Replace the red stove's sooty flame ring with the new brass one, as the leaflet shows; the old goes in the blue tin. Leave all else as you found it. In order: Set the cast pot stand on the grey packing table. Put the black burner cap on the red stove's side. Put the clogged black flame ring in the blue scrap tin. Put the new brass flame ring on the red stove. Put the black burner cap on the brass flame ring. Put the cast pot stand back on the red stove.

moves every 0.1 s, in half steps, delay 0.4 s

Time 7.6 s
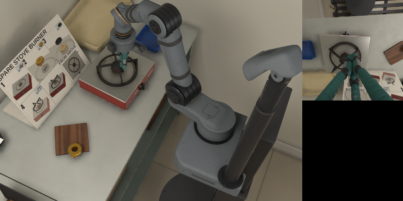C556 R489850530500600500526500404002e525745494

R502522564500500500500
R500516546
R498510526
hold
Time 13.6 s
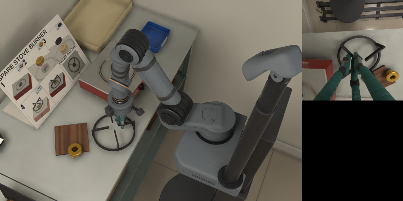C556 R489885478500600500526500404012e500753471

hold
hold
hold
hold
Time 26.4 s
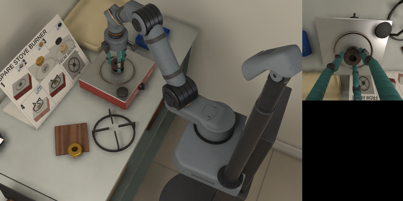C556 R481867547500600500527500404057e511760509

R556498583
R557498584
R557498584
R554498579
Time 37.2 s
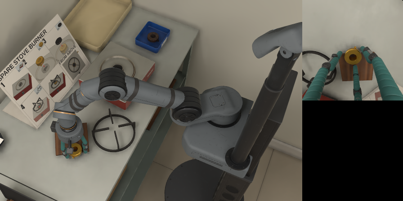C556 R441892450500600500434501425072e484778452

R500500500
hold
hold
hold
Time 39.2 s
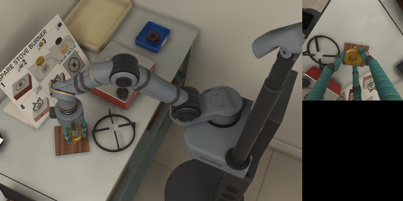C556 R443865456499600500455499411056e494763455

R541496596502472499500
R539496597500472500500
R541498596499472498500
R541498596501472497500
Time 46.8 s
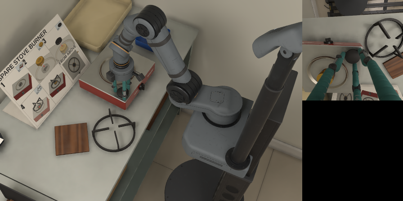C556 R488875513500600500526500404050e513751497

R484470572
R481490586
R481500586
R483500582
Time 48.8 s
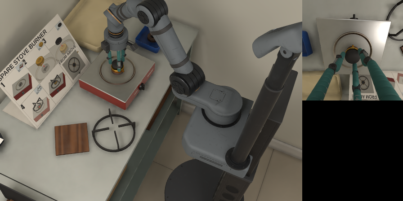C556 R481867546500600500526500404050e515756515

hold
hold
R500500500
hold
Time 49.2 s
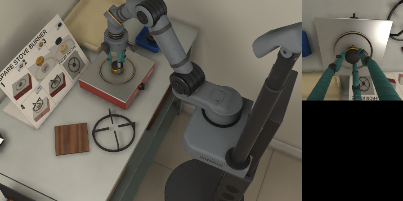C556 R481869546500600500526500404050e514757516

hold
hold
R500500500500500500519
hold
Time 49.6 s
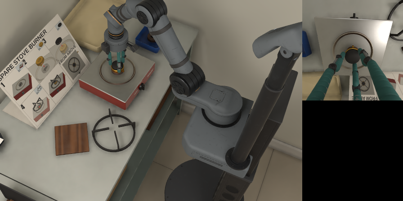C556 R481869546500600500526500404050e514757516

hold
hold
hold
hold
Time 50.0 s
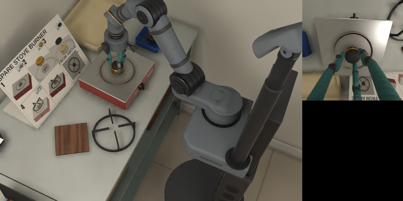C556 R481869546500600500526500404054e514757516

hold
hold
R500476500
R502454492500500500494
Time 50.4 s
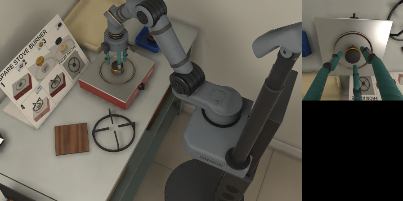C556 R481869546500600500526500404070e514757516

R505454458
R509470424500498500489
R510486404
R511496398499500498491
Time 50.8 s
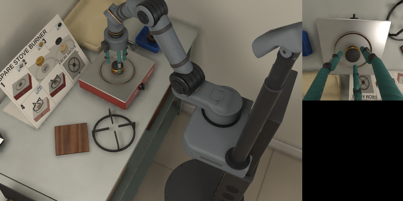C556 R481867546500600500526500404070e515756516

R512498397
R512500397499500498490
R512500397
R512500397499500498491
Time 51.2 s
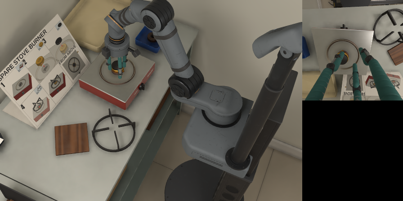C556 R482860532499600500527501404058e519749504

R512500397
R511502398499500498493
R511518403
R511536413
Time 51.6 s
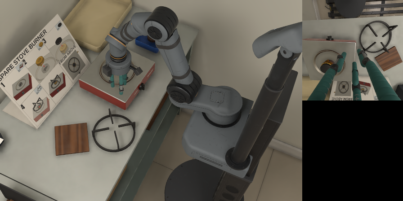C556 R485860506500600501527501404043e522744489

R507552439
R504562466
R503556486
R502542496
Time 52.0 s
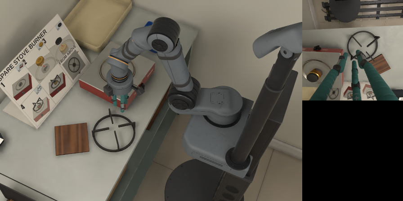C556 R488863485500600501527501404034e524743475

R500522500
R500508500
hold
hold
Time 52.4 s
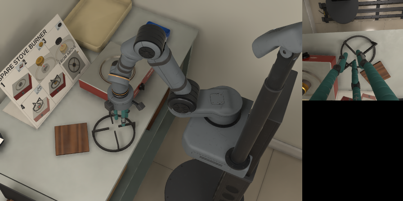C556 R489875478501600500527500404034e514747472

R498522501
R497546499500502500500
R497548499
R499536498
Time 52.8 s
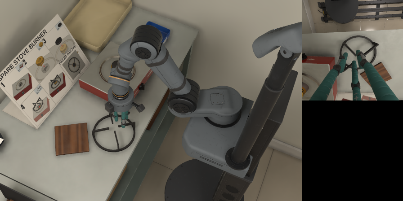C556 R489877478500600500527500404034e511749473

R502518499
hold
hold
R500500500500500500466
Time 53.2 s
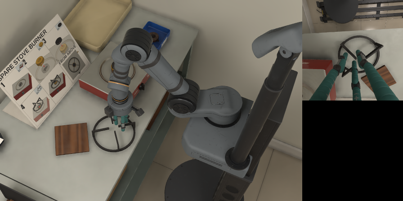C556 R488885478501600500526500403034e503754474

hold
hold
hold
hold
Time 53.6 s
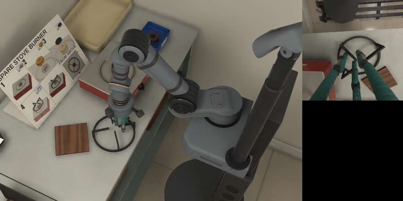C556 R488887478500600500526500403034e501755474

hold
hold
hold
hold
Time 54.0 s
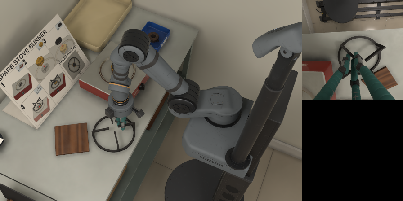C556 R489887478501600500526500403013e501755474

hold
R498488501
R498474501
R500452500499500503500
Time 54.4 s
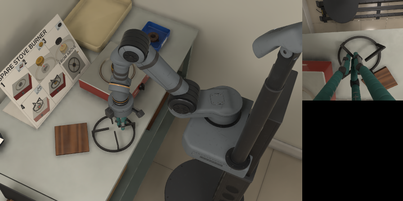C556 R489887478500600500526500403012e501756474

R500430500
R500410500
R499400503
R498398516
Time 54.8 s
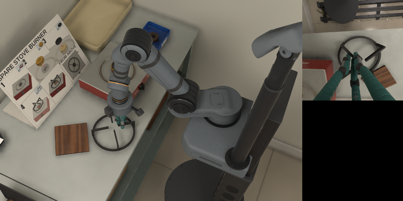C556 R488883478501600500526500403012e503754474

R499404534
R500428563
R499454588
R499478605
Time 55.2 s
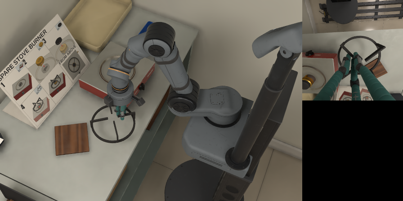C556 R489863478500600500526500403012e521743471

R499492609e490506553
R501498608
R501498608
R501498608
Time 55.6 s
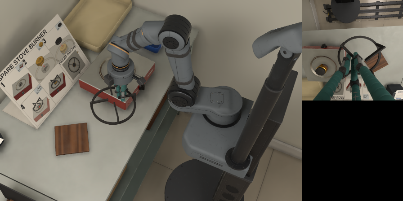C556 R489850493500600499526499403012e533740476

R501498608
R502498605
R501500604501498502500
R502512591
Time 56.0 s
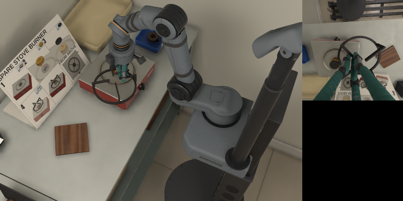C556 R489850517501600499526499403012e529742490

R501528572502500503500
R500540546
R500546522
R501540504
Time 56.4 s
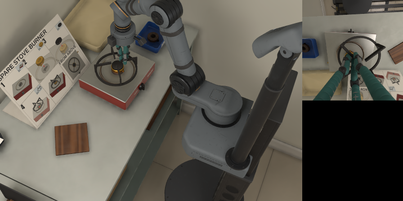C556 R489850540501600499527499404012e526746505

R499530498
R501514497
hold
hold
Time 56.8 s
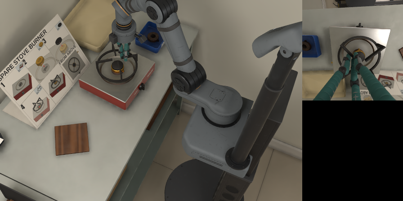C556 R489860550501600500527500404012e523751515

R499496498
hold
R502500499
R504504499
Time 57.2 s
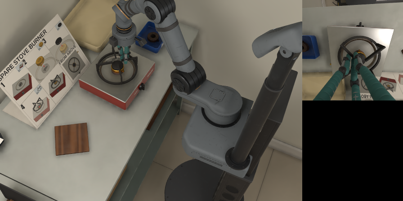C556 R489863549500600500527500404012e521752517

R503506501
R501506502
R500506500
R502506499
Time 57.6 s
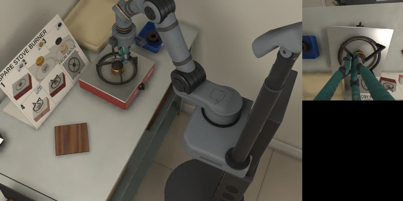C556 R489864549500600500527500404012e521752517

R500506500499500503500
R499506498
hold
hold
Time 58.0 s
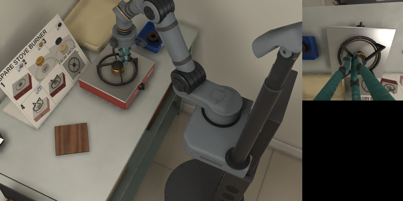C556 R490866549500600500527500404012e521753517

R500498500
hold
hold
hold
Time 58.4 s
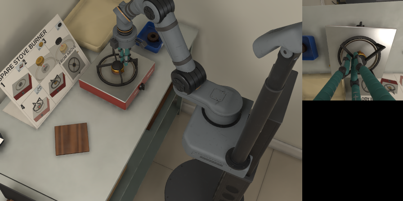C556 R490867549500600500527500404012e520754518

R500500500500500500524
hold
hold
hold
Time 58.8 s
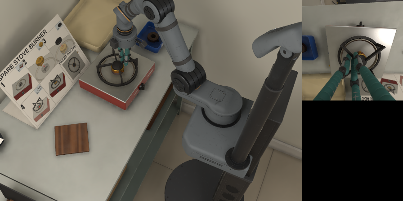C556 R490867549500600500527500404012e521754518

hold
hold
hold
R500486500
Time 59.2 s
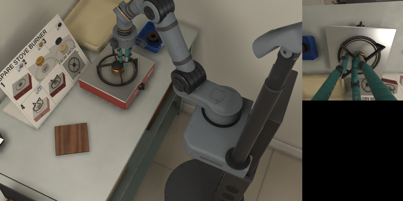C556 R490866549499600500527500404028e521754518

R500464500499500498540
R500438500500500500540
R500422500500500500540
R502420499499500498540
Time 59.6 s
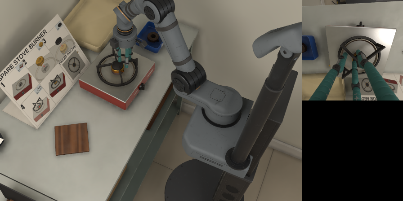C556 R490866549499600500527500404036e521753518

R500430500499500498540
R498444501500500500534
R500458500
R500474500
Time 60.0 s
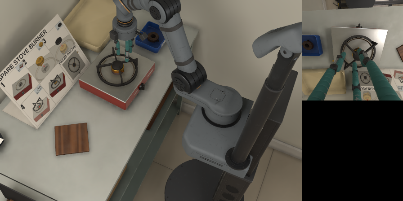C556 R490852549499600500527500404051e525749514

hold
hold
hold
hold
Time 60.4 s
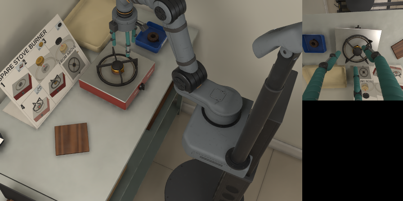C556 R490841549499600500527501404082e529746511

hold
hold
hold
hold
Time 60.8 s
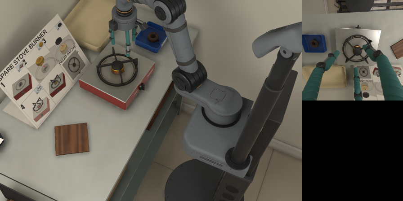C556 R490840549500600500527500404089e530746511

hold
hold
hold
hold
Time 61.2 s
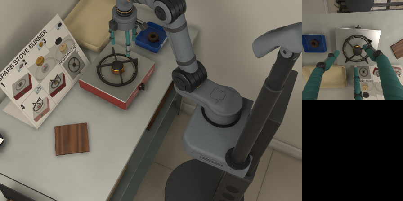C556 R490840549500600500527500404089e530746511

hold
hold
hold
hold
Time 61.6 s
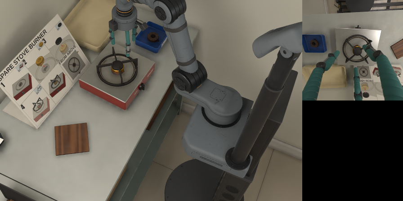C556 R490840549500600500527500404089e530746511

hold
hold
hold
hold
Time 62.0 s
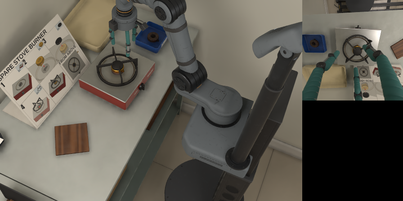C556 R490840549500600500527500404089e530746511

done
